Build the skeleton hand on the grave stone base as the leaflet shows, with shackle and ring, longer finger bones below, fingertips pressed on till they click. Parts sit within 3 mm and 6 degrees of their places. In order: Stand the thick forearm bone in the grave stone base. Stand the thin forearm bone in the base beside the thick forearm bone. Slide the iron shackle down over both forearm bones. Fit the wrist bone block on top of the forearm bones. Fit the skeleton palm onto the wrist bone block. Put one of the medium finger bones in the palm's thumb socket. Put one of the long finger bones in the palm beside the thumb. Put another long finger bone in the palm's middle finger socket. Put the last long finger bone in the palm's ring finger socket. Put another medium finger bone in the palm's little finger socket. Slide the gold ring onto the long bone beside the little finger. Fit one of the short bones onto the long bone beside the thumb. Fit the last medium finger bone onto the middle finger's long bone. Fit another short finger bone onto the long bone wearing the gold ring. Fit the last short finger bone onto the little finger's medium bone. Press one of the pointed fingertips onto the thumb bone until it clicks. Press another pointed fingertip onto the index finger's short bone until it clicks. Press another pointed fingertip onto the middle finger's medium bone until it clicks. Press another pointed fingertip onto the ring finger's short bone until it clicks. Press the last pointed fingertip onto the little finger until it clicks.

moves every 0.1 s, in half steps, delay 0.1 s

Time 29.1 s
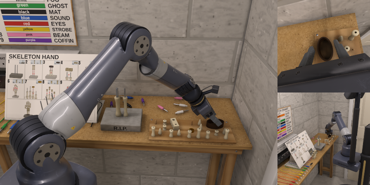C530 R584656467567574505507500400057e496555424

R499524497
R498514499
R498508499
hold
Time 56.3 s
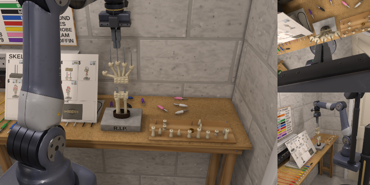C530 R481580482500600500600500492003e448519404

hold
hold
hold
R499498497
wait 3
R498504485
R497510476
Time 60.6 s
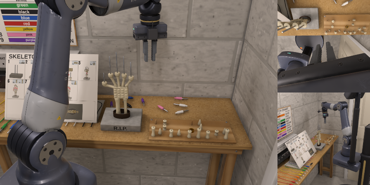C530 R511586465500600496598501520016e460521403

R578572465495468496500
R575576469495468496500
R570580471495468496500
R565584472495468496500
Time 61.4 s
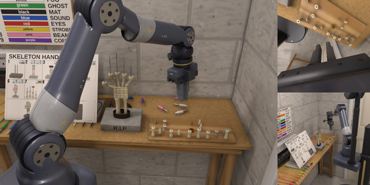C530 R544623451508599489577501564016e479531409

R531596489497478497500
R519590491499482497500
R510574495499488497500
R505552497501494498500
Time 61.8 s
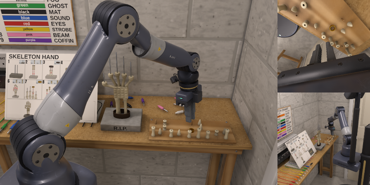C530 R551642449511599489566501575016e488539414

R501528498
R499510497501500498500
hold
hold
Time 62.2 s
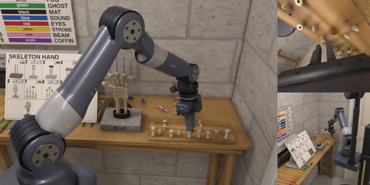C530 R552652448513599489563500578016e491543415

hold
hold
R500508500500500500510
R500520500
R498528499
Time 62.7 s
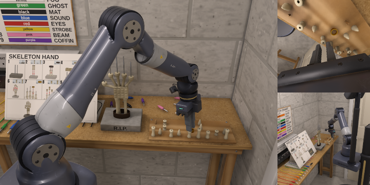C530 R552652448513599489563500578018e491543416

R498530499
R499524497
R501516498
hold
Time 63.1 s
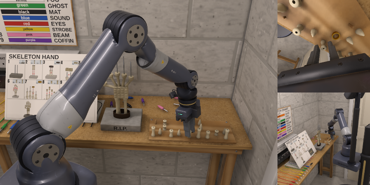C530 R552658449513599489563500578026e493546417

R498502499
hold
hold
R498498499500500500474
hold
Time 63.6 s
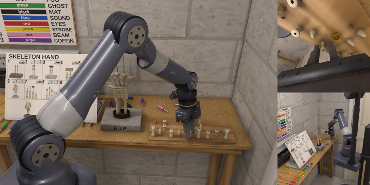C530 R552660449513599489563500578026e493546417

hold
hold
R501496498
R501486498
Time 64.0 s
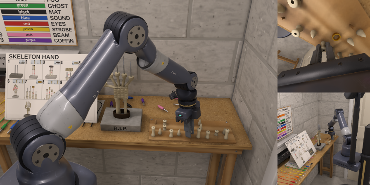C530 R552660449513599489563500578015e493546417

R499470497
R491446495
R483426493500496500500
R467414492500492500500
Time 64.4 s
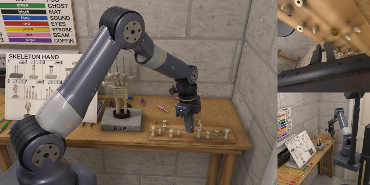C530 R551651448513599489563500578015e491543416

R452410493500490500500
R438414498500490500500
R429422501499488502500
R422428503499488502500
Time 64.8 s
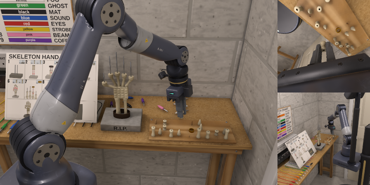C530 R540633447515598491557499582015e478531409

R417430506499486502500
R414438507499486502500
R413442511500484500500
R410446512500484500500
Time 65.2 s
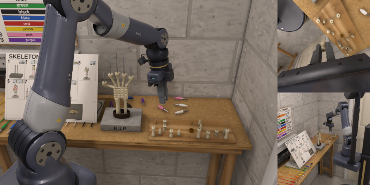C530 R522619449515599492548500588015e463521402

R407448515499484502500
R407452517501484503500
R406454521501484503500
R407458523499486502500
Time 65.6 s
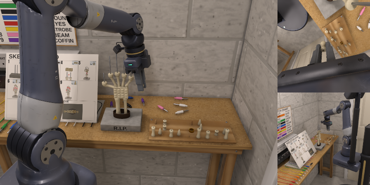C530 R502608452516599494536499593015e450516394

R405460529499486502500
R406462534499486502500
R408466539500486500500
R412472548500488500500
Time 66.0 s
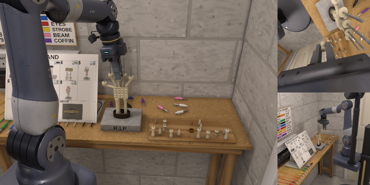C530 R482599459516599495526500597015e442515388

R417478558501488503500
R437490568501490503500
R461500572499494502500
R484506558499496502500
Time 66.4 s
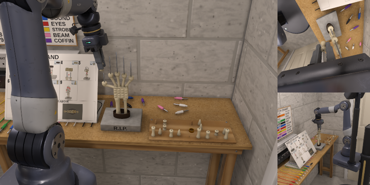C530 R466595472517599497518500598015e440515392

R498508539502498501500
R503504516
R503500503
hold
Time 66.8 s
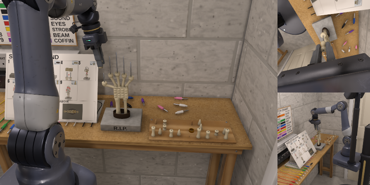C530 R465596479516599497517500599015e441517400

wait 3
R507508498
R514514496
R512516495499500502500
R505514497
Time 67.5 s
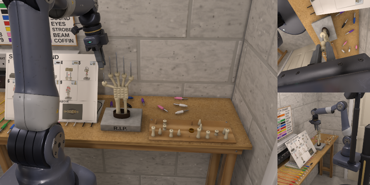C530 R467598478516599497517500599015e442517401

R503512499
R501510498
R501510498
R501508498
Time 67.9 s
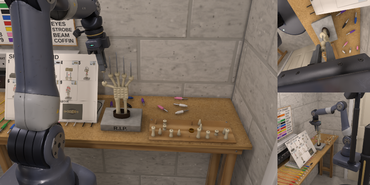C530 R467601478515599497517500599015e442517401

R501504498
hold
hold
R500512500
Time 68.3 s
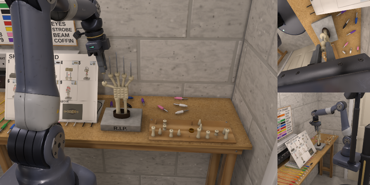C530 R467602478515599497517500599015e442518402

R500528500
R501540498
R501540498
R501530498
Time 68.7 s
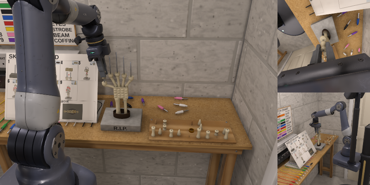C530 R467609478515599497517500599015e442518404

R501518498
R501508498
R501502498
hold
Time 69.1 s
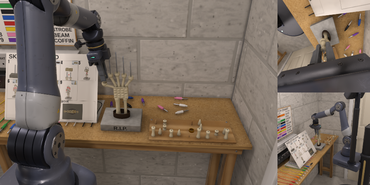C530 R467612478516599497517500599015e443519405

hold
R501502498500500500511
hold
hold
hold
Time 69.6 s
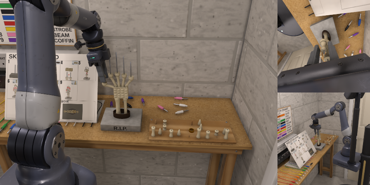C530 R467613478516599497517500599026e443519405

R501490498
R501478498
R503456499
R502430501
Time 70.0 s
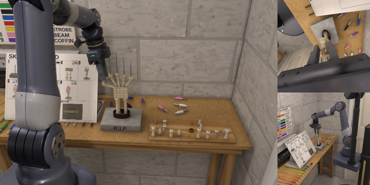C530 R467610478516599497517500599026e443518405

R504410499
R513398498499500502500
R533402496499502502500
R557414492501504503500
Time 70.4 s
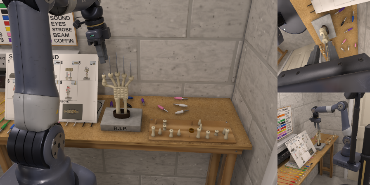C530 R468592478515599497517500599026e442517399

R579440487501504504500
R596470482
R603498478499504502500
R604518476501504503500
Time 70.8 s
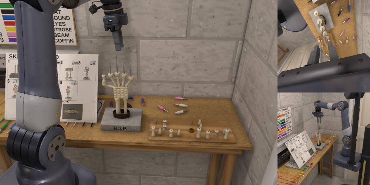C530 R487579475513599498519500598026e446517399

R604534476501504504500
R598544476501504504500
R595552477501504503500
R589556475501504503500
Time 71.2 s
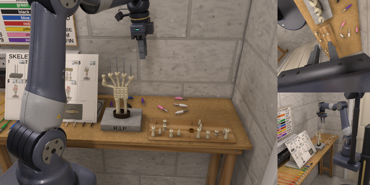C530 R509587470509600498523500597026e454519402

R585558474501506503500
R585562474501506503500
R584568474501504503500
R579570474501504504500
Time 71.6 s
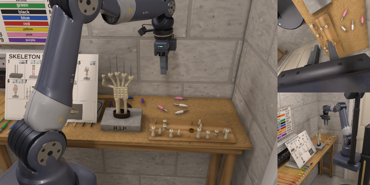C530 R528600465506600498526500596026e465524406

R575570475501504504500
R573576473501504503500
R568578471501504503500
R563580471501504503500
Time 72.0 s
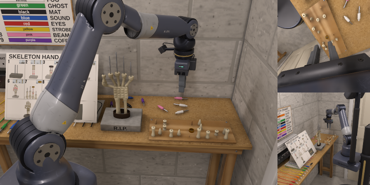C530 R544616460502600499529500596026e478531410

R561584471501504503500
R556588469502504501500
R543586469502502501500
R531582468502502501500
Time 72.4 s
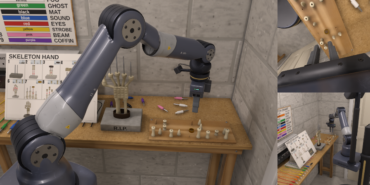C530 R557635453500600500532500595026e491541412

R519568472
R506548481
R499526489500500500500
R497510495
